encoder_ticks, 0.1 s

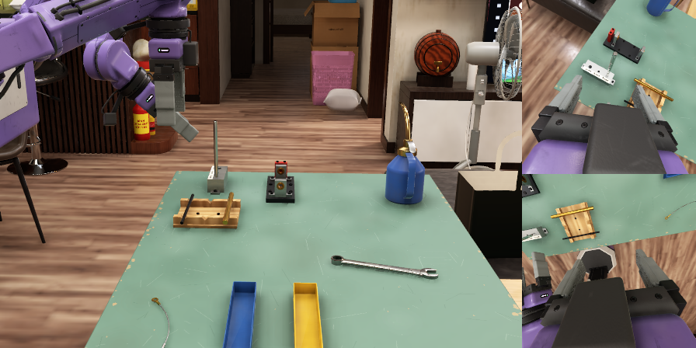R joints 107 50 95 92 51 137 172, 516 -250 236, 0 0 -100, 0 -100 0, 94. L joints 145 -6 51 109 -67 -72 143, 498 -1 144, 67 23 -70, 34 -94 1, 94. Torso joints 659. Camera 704 -1305 475, -3 95 -31, 100 4 0
3269,2618,3123,3093,2623,3605,4009,94,3693,1982,2624,3287,1288,1233,3674,94,659

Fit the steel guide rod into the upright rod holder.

3269,2618,3123,3092,2622,3605,4009,94,3724,1994,2652,3292,1336,1205,3658,94,659
